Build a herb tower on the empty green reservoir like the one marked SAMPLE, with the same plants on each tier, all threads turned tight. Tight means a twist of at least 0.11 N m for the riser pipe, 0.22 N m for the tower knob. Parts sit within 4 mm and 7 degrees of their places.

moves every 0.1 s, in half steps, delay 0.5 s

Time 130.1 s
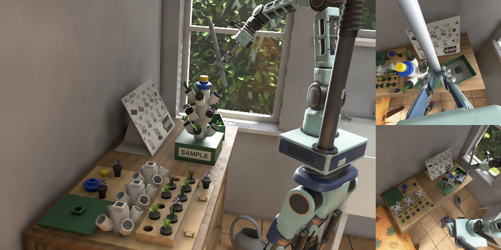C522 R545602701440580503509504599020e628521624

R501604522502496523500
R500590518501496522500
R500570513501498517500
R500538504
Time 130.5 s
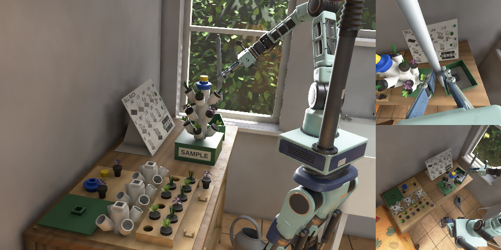C522 R547624712425566502503501600020e633528643

R500512500501500502500
hold
hold
hold
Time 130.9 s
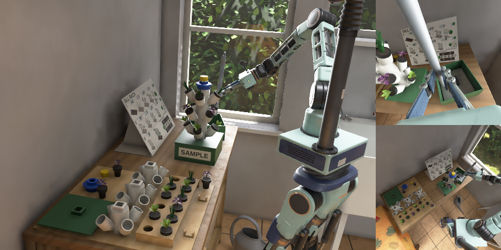C522 R547645717415553500500500600020e642544664

R482500517499500498500
R463500535499500494500
R451508547499500489500
R449514551501500488500
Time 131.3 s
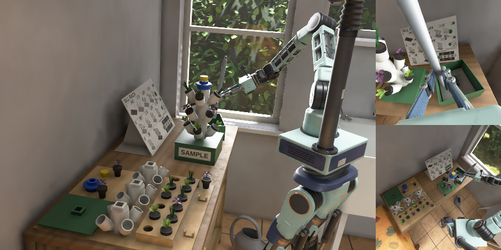C522 R547648717414551500500500600020e644549668

R460526541501502493500
R473540528502502495500
R487542515
R494536507
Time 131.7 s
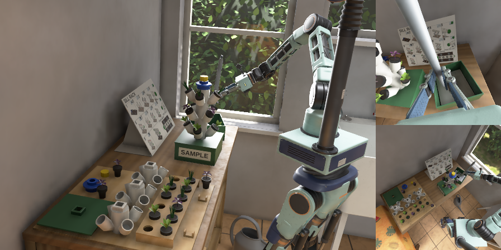C522 R542648722416554499500500600020e640550670

R499520503
hold
hold
hold
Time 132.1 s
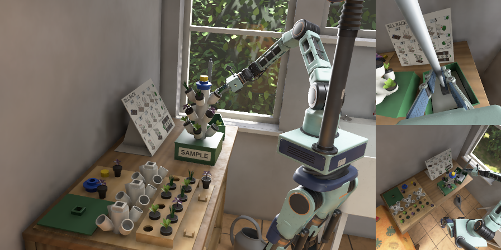C522 R534655730419559500499500600020e630557675

R500500500
hold
hold
R501502497
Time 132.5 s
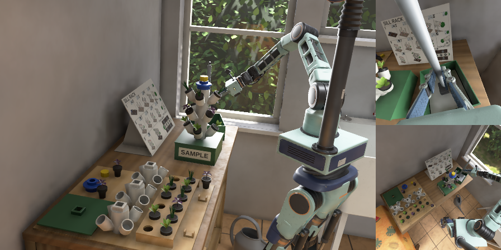C522 R534659731419558500500500600020e630560677

R501506497
R502508499499500498500
R502508499
R500508500
R500508500
R500508500
R499510498
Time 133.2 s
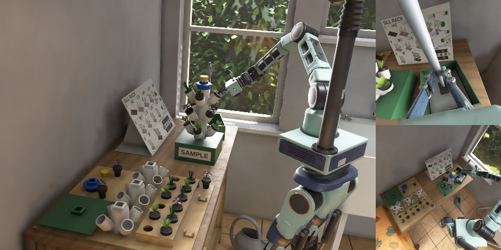C522 R534659730419559500500500600020e630561677

R500508500
hold
R500500500
hold
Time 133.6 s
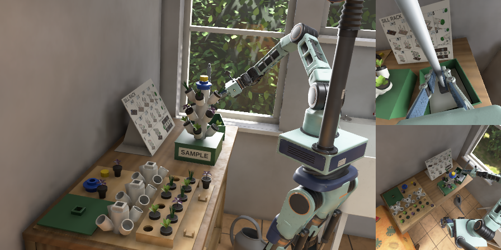C522 R534661731420559500500500600020e630562677

hold
hold
hold
hold
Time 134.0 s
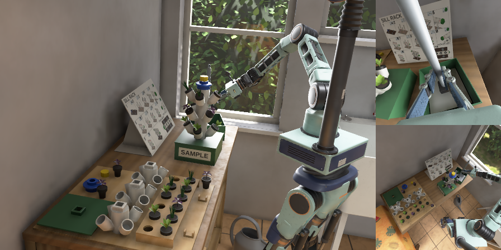C522 R534662730419559500500500600020e630562678

R498500501500500500524
hold
hold
hold
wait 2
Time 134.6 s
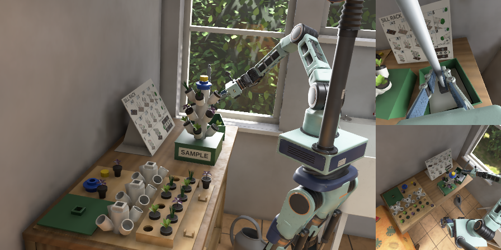C522 R534662730419559500500500600020e630562678

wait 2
R522486499
R543468497
R553450495501502493500
R551440487499504485500
R543432480499506474500
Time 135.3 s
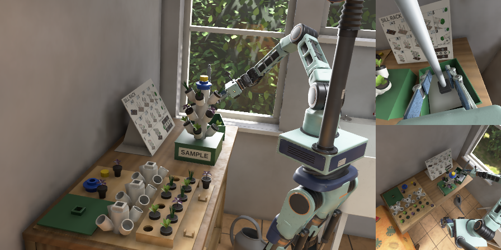C522 R534662730419559500500500600044e630562678

R536430474498506468500
R530428470497506466500
R528428469496508464500
R528430469496508464500
